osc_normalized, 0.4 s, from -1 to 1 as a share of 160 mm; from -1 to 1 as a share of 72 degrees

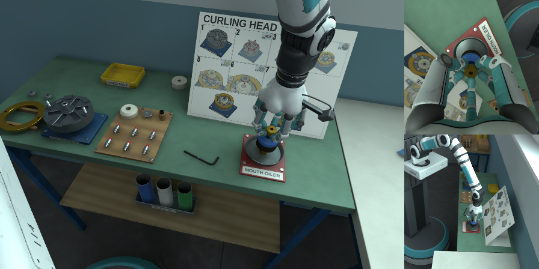R 642 -18 102, 0 0 -100, -62 78 0, 30, tips 0 -25 146, 23 -6 146, 12 18 146, -13 17 146, -23 -7 146. Base. Camera 231 -208 542, 45 49 -75, 76 -65 3

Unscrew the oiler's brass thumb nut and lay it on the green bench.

[-0.003, 0.002, 0.000, -0.004, -0.007, -0.635, 0.57, 0.000, 0.006, 0.001, -0.006, -0.006, -0.002, 0.007, 0.006, 0.002, -0.001, 0.008, 0.008, 0.008, -0.002, 0.001, 0.000, 0.000, 0.000]
